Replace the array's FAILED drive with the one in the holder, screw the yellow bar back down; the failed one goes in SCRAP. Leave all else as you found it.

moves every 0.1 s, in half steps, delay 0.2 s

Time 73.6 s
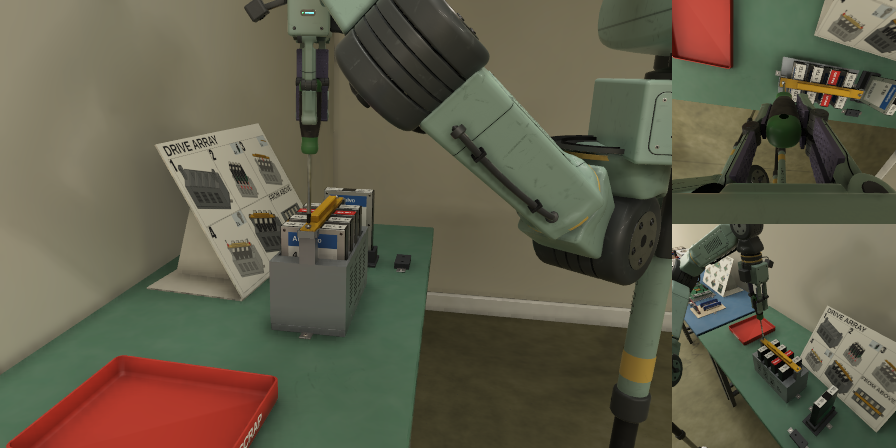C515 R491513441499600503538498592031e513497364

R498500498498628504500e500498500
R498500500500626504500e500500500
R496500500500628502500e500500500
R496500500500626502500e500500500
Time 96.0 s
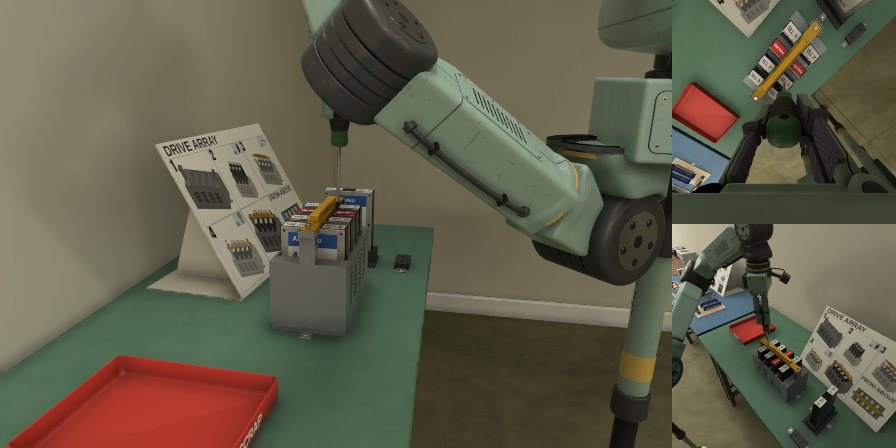C515 R502512460500600503595499530031e504497382

R503502557501624506500e485502553
R501500557503624506500e489500553
R497500556501626506500e491502553
R497500554501628506500e494502552
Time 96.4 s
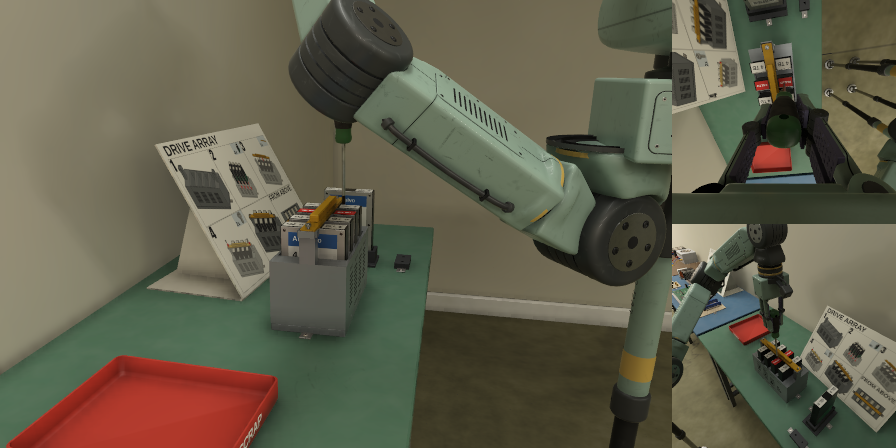C515 R502513472500600504584502446031e501498393

R496502552501626506500e494502550
R494500548501624506500e497500544
R495500544501624506500e499500540
R495500538501626506500e500500534
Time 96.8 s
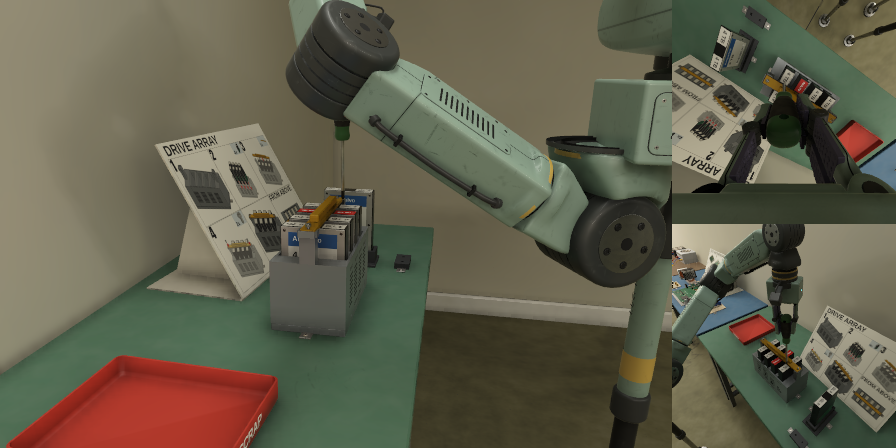C515 R501513484500600504500504400031e500498404

R494500532501626506500e501500528
R493500523501626506500e500500520
R496500516501618506500e501500512
R499500508501576504500e501500504
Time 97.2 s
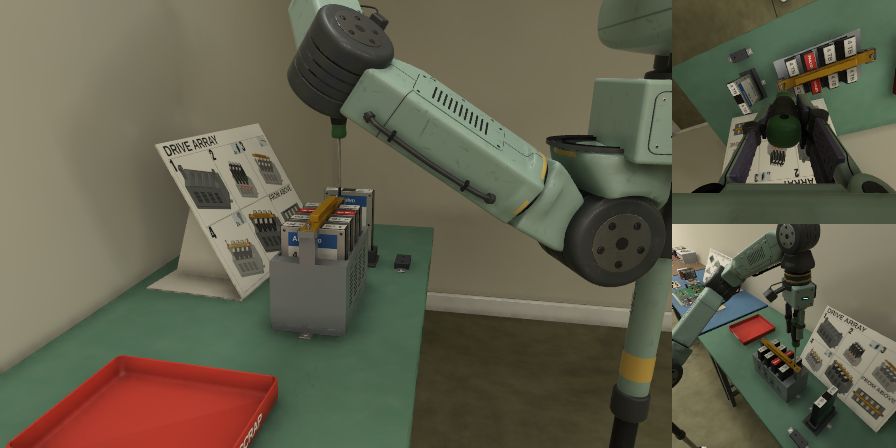C515 R500513491500600505422503437031e500498410

R500500502502532502500
hold
hold
hold
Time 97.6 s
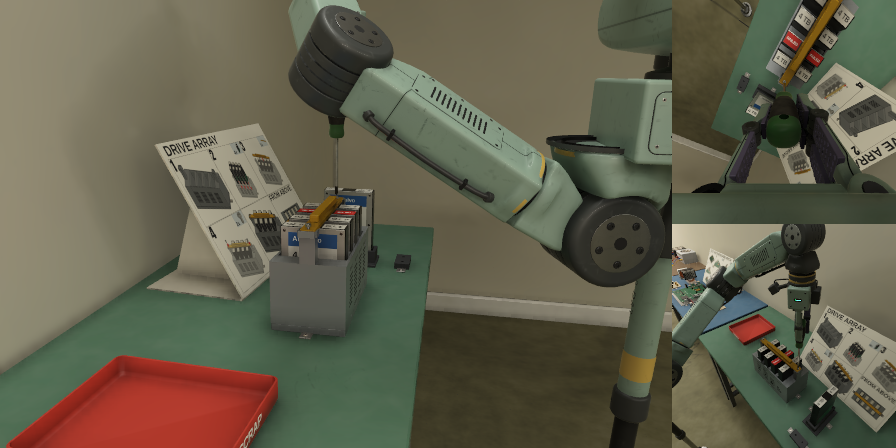C515 R500513492500600505406502467031e500498411

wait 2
R502500498
R502502498
R502508498
R500512500500492500500
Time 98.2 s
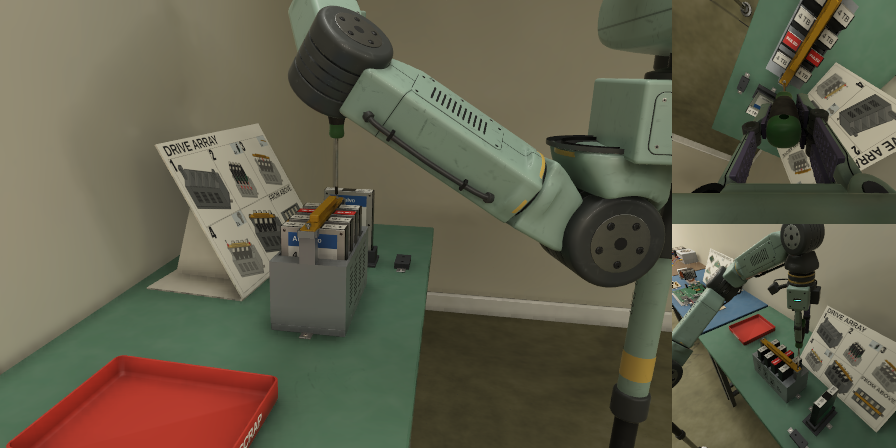C515 R500513491500600505406502467031e500498410

R498510500498452498500
R496506498499406494500
R494506497499380492500
R497506496499370492500e518474482
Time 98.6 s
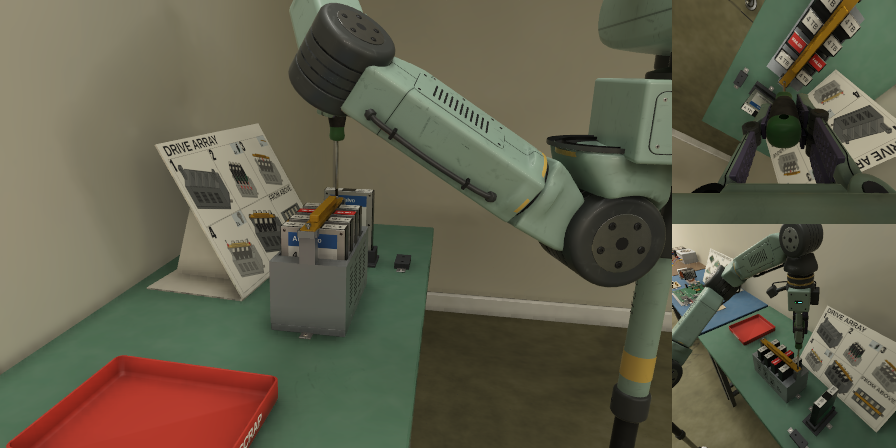C515 R500514491499600506421503439031e501496408

R499506496497372492500e509488491
R499506496497374492500e500498496
R499504496497374492500e498502498
R501504494499370492500e498502498
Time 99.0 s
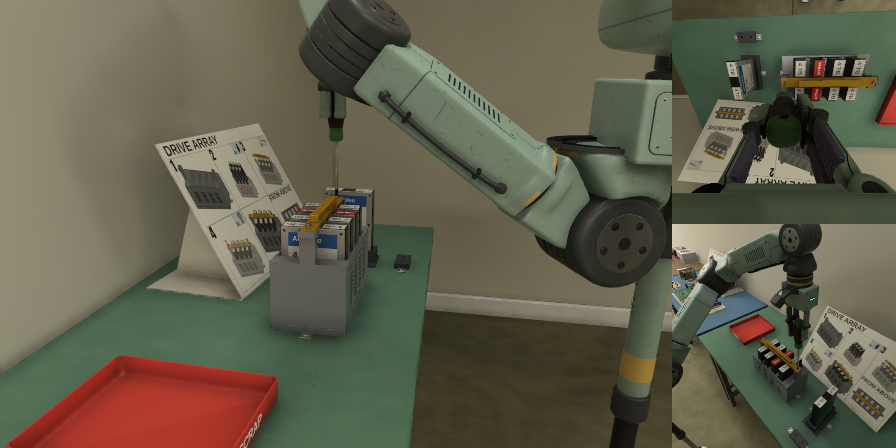C515 R499514490500600506509506401031e503493406

R502504496499370492500e500502498
R502504496499372492500e500500498
R504504499497374492500e500500500
R504504499499374492500e498502500
